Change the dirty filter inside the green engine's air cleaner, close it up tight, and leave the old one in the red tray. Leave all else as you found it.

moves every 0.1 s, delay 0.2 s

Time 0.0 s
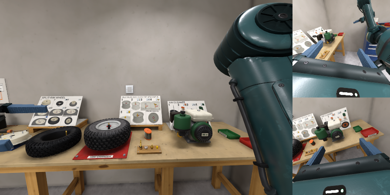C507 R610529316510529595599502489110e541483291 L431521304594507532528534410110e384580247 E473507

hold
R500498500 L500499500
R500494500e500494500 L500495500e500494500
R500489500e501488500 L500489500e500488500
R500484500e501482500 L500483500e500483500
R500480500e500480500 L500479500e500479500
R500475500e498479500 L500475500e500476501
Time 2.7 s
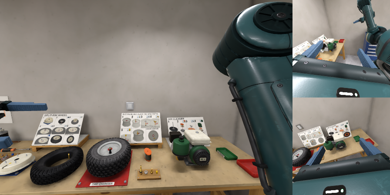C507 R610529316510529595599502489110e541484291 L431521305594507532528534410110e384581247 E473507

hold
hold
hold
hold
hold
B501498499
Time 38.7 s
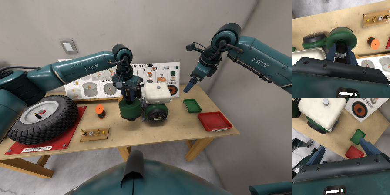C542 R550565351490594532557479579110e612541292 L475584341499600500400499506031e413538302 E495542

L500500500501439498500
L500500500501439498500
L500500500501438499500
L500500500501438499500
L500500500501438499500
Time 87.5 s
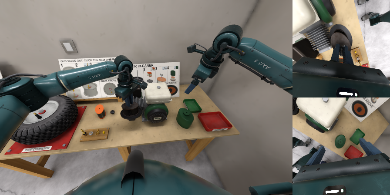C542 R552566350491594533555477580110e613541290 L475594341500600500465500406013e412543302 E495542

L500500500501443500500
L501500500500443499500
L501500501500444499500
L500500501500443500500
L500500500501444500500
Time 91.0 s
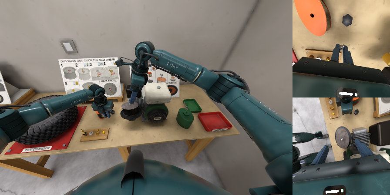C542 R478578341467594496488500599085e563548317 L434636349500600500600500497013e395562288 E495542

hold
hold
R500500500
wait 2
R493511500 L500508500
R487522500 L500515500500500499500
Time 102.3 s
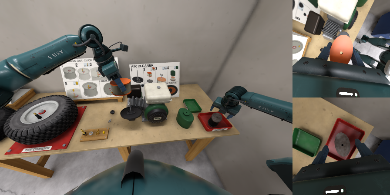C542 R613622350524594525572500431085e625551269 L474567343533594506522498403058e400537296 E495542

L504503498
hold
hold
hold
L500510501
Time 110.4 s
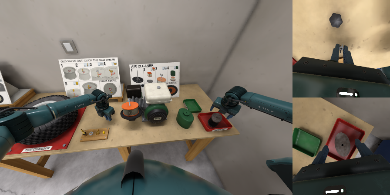C542 R613622351524594525572500431085e625551269 L434634350500600500592501460014e395561289 E495542

L509449498499484499500
L512450497500482500500
L515452497500481500500
L519454496499481500500
L524456495499481499500
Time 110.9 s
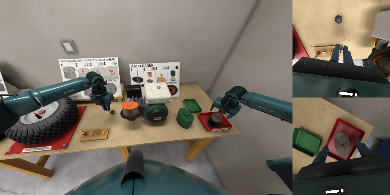C542 R613622351524594525572500431085e625551269 L440607348500600500600500490014e393550290 E495542

L530460494500481500500
L534464493500481500500
L538467492500481500500
L541468492500481499500
L542468492500481499500
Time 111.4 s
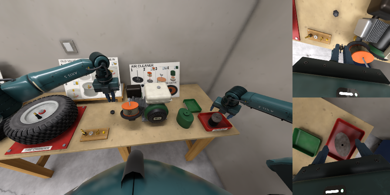C542 R613622350524594525572500431085e625551269 L455589345500600500598500521014e400542296 E495542

L540471491500482499500
L535481492500484500500
L528495494500487500500
L516508497499492500500
L505515499
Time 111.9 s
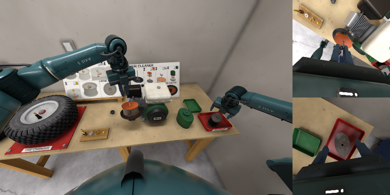C542 R613622351524594525572500431085e625551269 L475578341500600500586500551014e412536302 E495542

L500512500
hold
hold
hold
hold
L499502500
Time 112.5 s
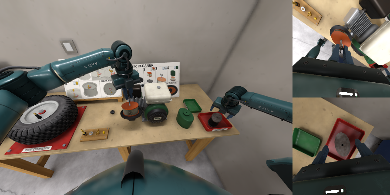C542 R613622350524594525572500431085e625551269 L476581341500600499586500552014e413538302 E495542

L499504501500501500500
L499505500500508500500
L500503500500515500500
L500503500500519500500
L500502500500519500500
L500503500500519500500
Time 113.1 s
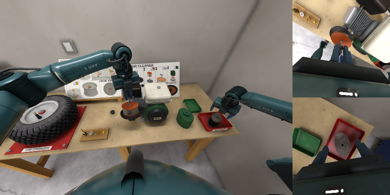C542 R613622351524594525572500431085e625551269 L475583341500600500595500532014e412539302 E495542

L500502500500517500500
L500502500500511500500
hold
L500500500
hold
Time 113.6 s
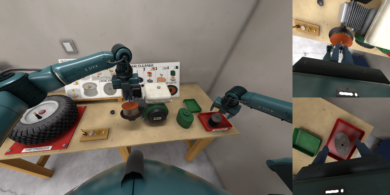C542 R613622350524594525572500431085e625551269 L475584341500600500599500512014e412540302 E495542

L500501500
L500508500
L500517500
L500520500
L500519500
L500515500
L500510500501504500500
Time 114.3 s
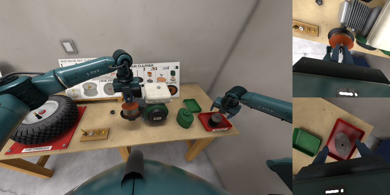C542 R613622350524594525572500431085e625551269 L475592341500600499599500512014e412543302 E495542

L500506500500523501500
L500502500500544501500
L500502500500555501500
L499502500500557501500
L499502500500557501500
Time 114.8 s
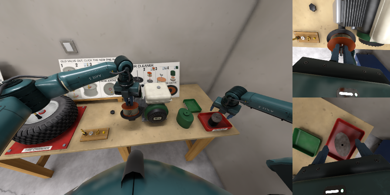C542 R613622351524594525572500431085e625551269 L475594341500600500596500471014e412544302 E495542

L499502500499558501500
L500502500499557501500
L500502500500557501500
L500501500500558501500
L499501500500558501500
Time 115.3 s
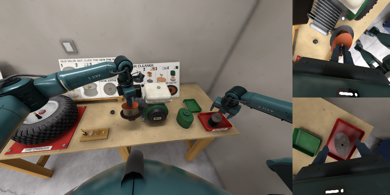C542 R613622351524594525572500431085e625551269 L475594341500600500524500403014e412543302 E495542

L499501500500557501500
L499501500500557501500
L500501500500556501500
L500501500500557501500
L500501500500557501500
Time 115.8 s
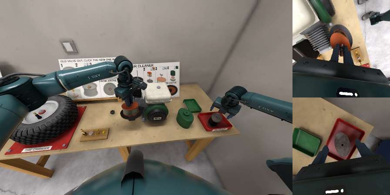C542 R613622351524594525572500431085e625551269 L475594341500600500429501430014e411542302 E495542

L499501500500557502500
L499501500500556502500
L499501500500557501500
L499501500499557501500
L500501500500553502500
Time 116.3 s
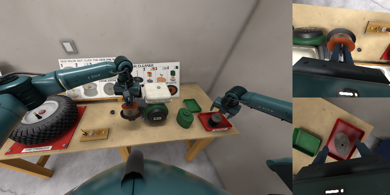C542 R613622351524594525572500431085e625551269 L475594341501600501407500536014e411541302 E495542

L499501500500534501500
hold
hold
hold
L500500500500500501528
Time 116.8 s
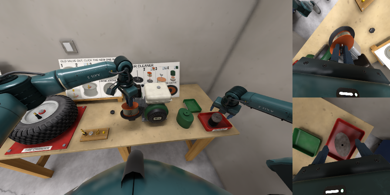C542 R613622351524594525572500431085e625551269 L475594341501600500436500577014e411541302 E495542

L500500501500496500500
L500499501500475500500
L500499500500452499500
L500499500500441499500
L500500500500438499500
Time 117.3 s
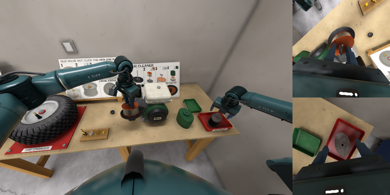C542 R613622350524594525572500431085e625551269 L475594341500600500408500540042e412541302 E495542

L500500500500439500500
L500500500500438500500
L500500500500438499500
L500500500500438499500
L500500500500438499500
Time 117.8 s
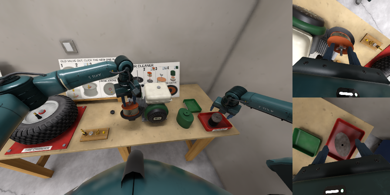C542 R613622351524594525572500431085e625551269 L475594341500600500424500435042e412542302 E495542

L501500500501439499500e500499500
L500501500501438499500
L500500500500437499500
L500500500500438499500
L500500500500439500500
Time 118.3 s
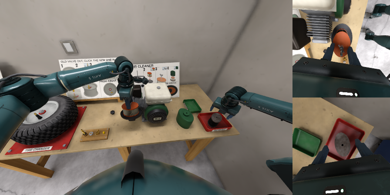C542 R613622351524594525572500431085e625551269 L475595341500600500515500401042e412543302 E495542

L500500499500438500500
L500500500500438499500
L500500500500438499500
L500500500500438499500
L500500500500438500500
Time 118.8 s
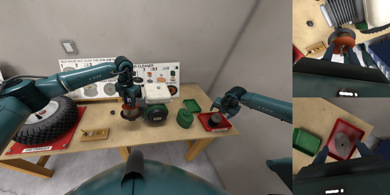C542 R613622350524594525572500431085e625551269 L475595341500600500596500470042e412545302 E495542

L500500500500438500500e500500500
L500500500500438500500
L500500500501438499500
L500500500501438499500
L500500500500438499500
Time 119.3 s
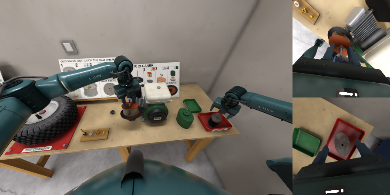C542 R613622350524594525572500431085e625551269 L475594341500600500567500574042e412545302 E495542

L500500500500438499500
L500500500500443500500
L500500500499464500500
L500501500500486500500
hold
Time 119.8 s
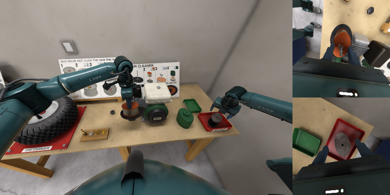C542 R613622351524594525572500431085e625551269 L475594341500600500474500597042e412547302 E495542

L500500500
L500500500500500500460
L500500500500500500460
L500500500500500500462
hold
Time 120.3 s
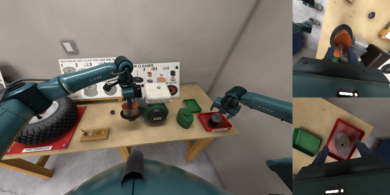C542 R613622350524594525572500431085e625551269 L475594341500600501474499596024e412547301 E495542

hold
hold
L500500501500505500500
L500500501500525500500
L500500501500548500500
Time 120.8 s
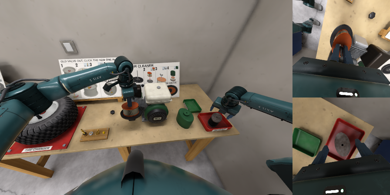C542 R613622351524594525572500431085e625551269 L475594341500600500480500598013e412547302 E495542

L500500500500560501500
L500500500500562501500
L500500500500562501500
L500500500500562501500
L500500500500562501500
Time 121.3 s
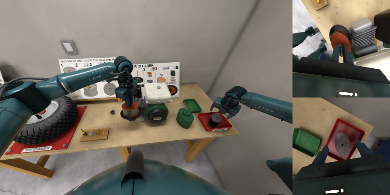C542 R613622350524594525572500431085e625551269 L475595341501600500569499573013e412545301 E495542

L500500500500562501500
L500499500500562501500
L500499500500562502500
L500499500500562502500
L500499500500562501500
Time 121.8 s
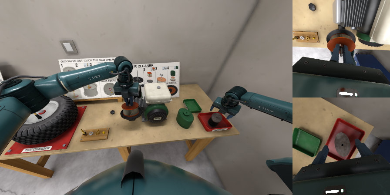C542 R613622350524594525572500431085e625551269 L475595341500600500595500470013e412544302 E495542

L500499500500563501500
L499499500500563501500
L499499500500562501500
L499499500500561501500
L499499501500561501500
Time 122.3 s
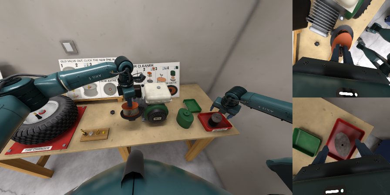C542 R613622350524594525572500431085e625551269 L475595341500600500513500401013e412543302 E495542

L499499501500562501500
L499499501500562501500
L499499501500563501500
L499499501500562501500
L499499501500562501500
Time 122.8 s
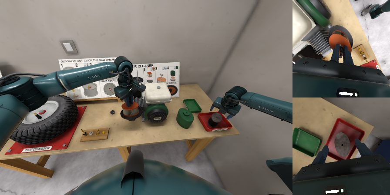C542 R613622351524594525572500431085e625551269 L476595341500600500411500455013e412542302 E495542

L500499501501562501500
L500499501501562501500
L500499501501561501500
L500499501500558501500
L500499501500537501500
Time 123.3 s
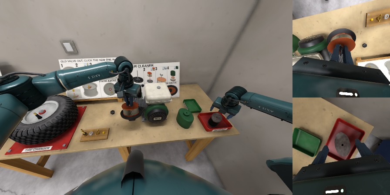C542 R613622351524594525572500431085e625551269 L475595341501600500414501552013e412541302 E495542

L500499501501514501500
hold
hold
L500499501500499500529
L500500501500495500500
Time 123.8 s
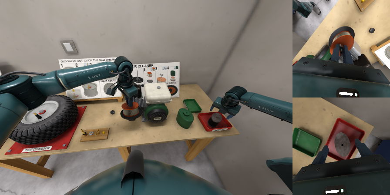C542 R613622351524594525572500431085e625551269 L475595341500600500436500577013e412541302 E495542

L500500500500475500500
L500501500501453500500
L500500500501441499500
L500500499500438499500
L500500499500439499500
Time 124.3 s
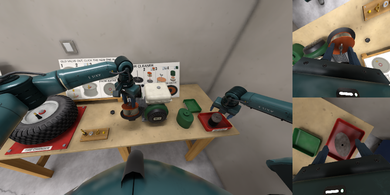C542 R613622351524594525572500431085e625551269 L475595341500600501402500519042e412541302 E495542

L500501500500438499500
L500500500500438499500
L500500500500439499500
L501500500500438499500
L500500500500438499500
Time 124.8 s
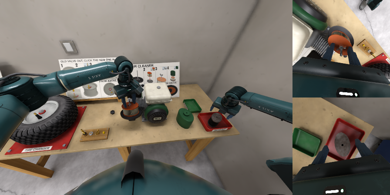C542 R613622350524594525572500431085e625551269 L475595341500600500432500427042e412542302 E495542

L500500500500439500500e500498500
L500500500500439500500
L500500500501438499500
L500500500501438499500
L500500500500438499500
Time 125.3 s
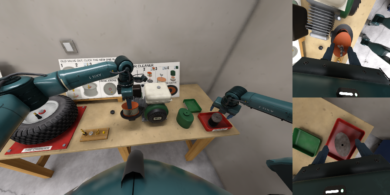C542 R613622351524594525572500431085e625551269 L475594341500600500547500412042e412542302 E495542

L500500500500439499500
L500500500500438500500
L500500500500438500500
L500500500500439499500
L500500500500439499500
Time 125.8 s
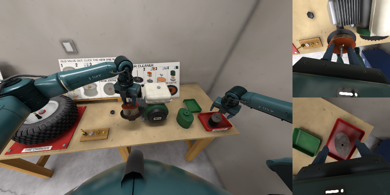C542 R613622351524594525572500431085e625551269 L475594341500600500600500493042e412544302 E495542

L500500500500438499500
L501500500500438500500
L500500500500438500500
L500500500500438500500
L499500500500438499500
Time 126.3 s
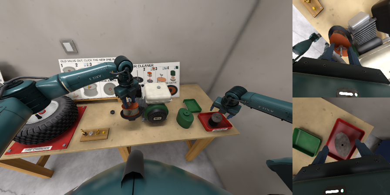C542 R613622350524594525572500431085e625551269 L475594341500600500539500592042e412545302 E495542

L500500500501443499500
L500500500500463500500
hold
L500501500500498500500
hold
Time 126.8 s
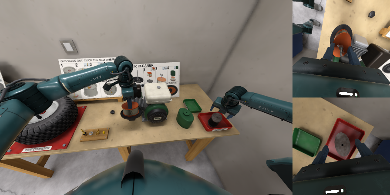C542 R613622350524594525572500431085e625551269 L475594341500600500474500597042e412547302 E495542

hold
R500500500500500500525 L500500500500500500460
L500500500500500500460
L500499500500500500463
hold
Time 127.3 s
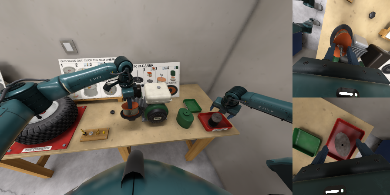C542 R613622351524594525572500431101e625551269 L475595341500600500474500597025e412547301 E495542

hold
hold
R498499500499499500500 L500500501500504500500
R489496500499493501500 L500500501500525500500
R477492501498485501500 L500500501500548500500
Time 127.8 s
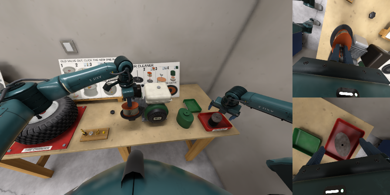C542 R613622350524594525573500431110e625551269 L475594341500600500476500597013e412547302 E495542

R466489502498478501500 L500500500500560501500
R457487502497472501500 L500500500500562501500
R453487501498470501500 L500500500500561501500
R450489501498469502500 L500500500500561501500
R449491502499469502500e494499513 L500500500500562501500
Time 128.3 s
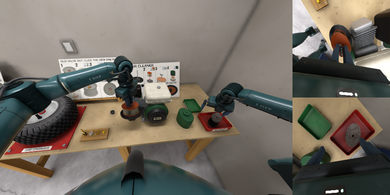C542 R595616351512595529594499466110e625550271 L475594341501600500569500573013e412545301 E495542

R450493502499469501500e493501514 L500500500500561501500
R451495501500469501500 L500500500500562501500
R454497500501471501500 L500500500500562501500
R463498500501478501500 L500500500500562501500
R473499500501484501500 L500500500500562501500
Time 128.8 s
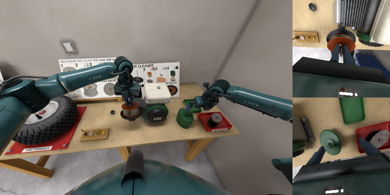C542 R569613351494595530598500522110e621553278 L475595341500600500595500470013e412544302 E495542

R486500500500491500500 L500500500500561501500
R496500500500497500500 L499500500500562501500
L499500500500563501500
R500500500 L499500500500562501500
L499499501500561501500
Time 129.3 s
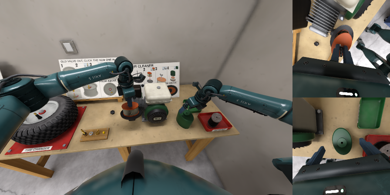C542 R562612351489595529593500536110e619554280 L475595341500600500513500401013e412543302 E495542

L499499501500562501500
L499499501500561501500
L499499501500562501500
L499499501501562501500
L499499501501561501500
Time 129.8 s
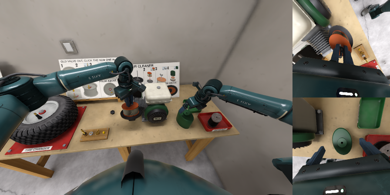C542 R561612351489595529593500536110e619554280 L475595341500600500416500445013e412542302 E495542

L500499501501562501500
L500499501500561501500
L500499501500561501500
L500499501501558501500
L500499501501537501500
